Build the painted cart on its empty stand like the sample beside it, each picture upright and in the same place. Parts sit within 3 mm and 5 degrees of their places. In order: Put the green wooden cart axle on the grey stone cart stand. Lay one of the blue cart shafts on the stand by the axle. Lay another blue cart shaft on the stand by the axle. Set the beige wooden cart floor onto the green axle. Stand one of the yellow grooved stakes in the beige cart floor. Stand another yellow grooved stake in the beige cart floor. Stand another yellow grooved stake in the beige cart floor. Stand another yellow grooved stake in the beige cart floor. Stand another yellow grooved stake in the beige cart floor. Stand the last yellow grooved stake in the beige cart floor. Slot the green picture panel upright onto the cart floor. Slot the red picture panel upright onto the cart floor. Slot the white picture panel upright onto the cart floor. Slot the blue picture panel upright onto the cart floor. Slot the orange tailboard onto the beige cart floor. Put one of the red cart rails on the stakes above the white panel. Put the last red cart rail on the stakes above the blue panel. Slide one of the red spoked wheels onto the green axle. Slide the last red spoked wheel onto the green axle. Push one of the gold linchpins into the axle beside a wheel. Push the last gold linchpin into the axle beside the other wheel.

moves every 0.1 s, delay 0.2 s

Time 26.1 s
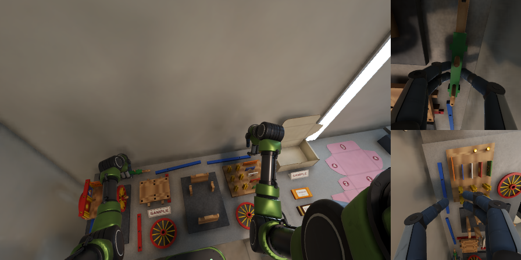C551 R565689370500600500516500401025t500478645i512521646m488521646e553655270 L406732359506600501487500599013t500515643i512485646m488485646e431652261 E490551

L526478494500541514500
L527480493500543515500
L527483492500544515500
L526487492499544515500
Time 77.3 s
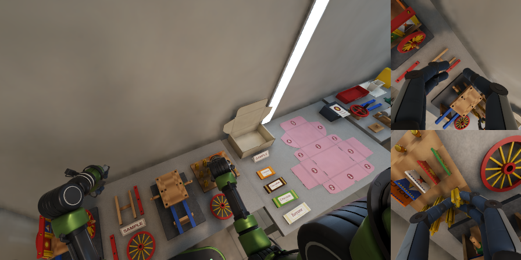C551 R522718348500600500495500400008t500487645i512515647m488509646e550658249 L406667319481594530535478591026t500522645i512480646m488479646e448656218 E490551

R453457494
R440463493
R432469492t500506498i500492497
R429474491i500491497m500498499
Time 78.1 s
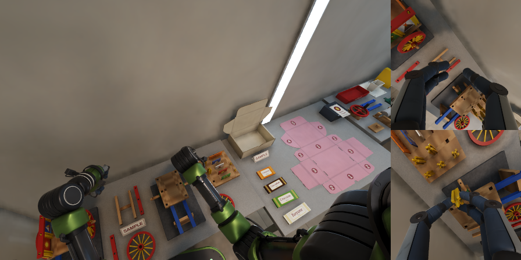C551 R485693344500600500496500400007t500487645i512515647m488509645e541657261 L406667319481594529535478591026t500522645i512480646m488479646e448656218 E490551

R435495491
R445498492
R458502494
R472505496t500505498
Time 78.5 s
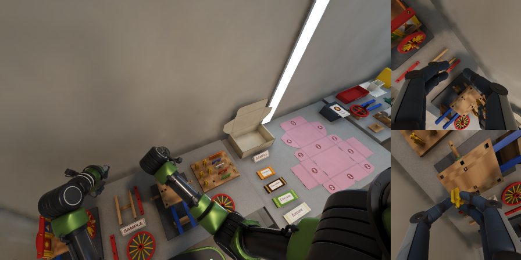C551 R460691341500600500496500400008t500487645i512515647m488509646e527653270 L406667319481594530535478591026t500522645i512480646m488479646e448656218 E490551

R485508498
R495509499
R499508499
R501506499
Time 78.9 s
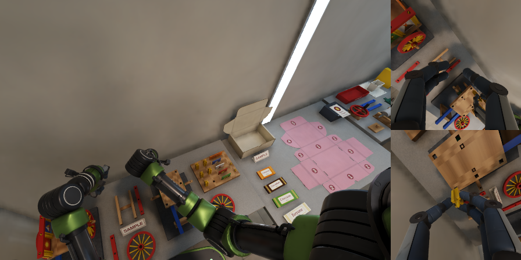C551 R450693340500600500496500400008t500487645i512515647m488509646e519650273 L406667319481594530535478591026t500522645i512480646m488479646e449656218 E490551

R501504499
hold
hold
hold
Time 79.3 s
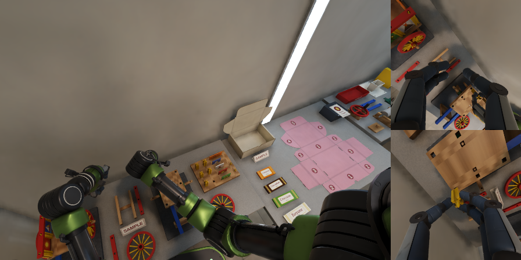C551 R450695340500600500496500400008t500487645i512515647m488509646e519650273 L406667319481594530535478591026t500522645i512480646m488479646e448656218 E490551

R501500500499499500500
R501501500497498500500
R501502501496497501500
R501504501496497501500
R501506501
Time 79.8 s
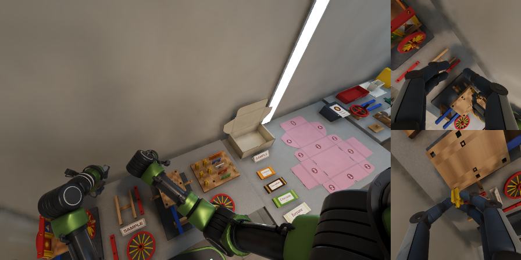C551 R450696340500600498498498400008t500487645i512515647m488509646e519650273 L406667319481594530535478591026t500522645i512480646m488479646e448656218 E490551

R501507500499499500500
R501508499
R501508499
R501507499
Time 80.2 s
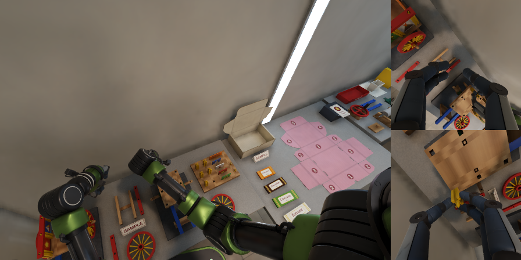C551 R450698341499600495500495400008t500487645i512515647m488509646e519650274 L406667319481594530535478591026t500522645i512480646m488479646e448656218 E490551

R501505499
hold
hold
hold
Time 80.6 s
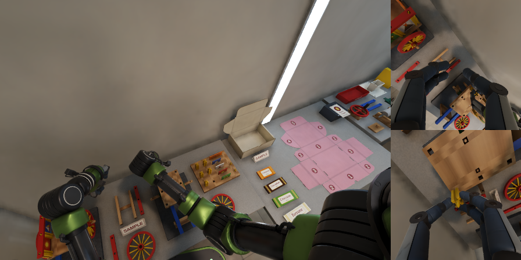C551 R450700341499600495500495400008t500487645i512515647m488509646e519650274 L406667319481594530535478591026t500522645i512480646m488479646e448656218 E490551

hold
Ri500491497
R501500499
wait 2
Rt500502500i500496499
Rt500501500i500500501m500501500
Rt500499500i500502500m500502500
Rt500497499i500503499m500503500
Rt500496500i500503499m500504500
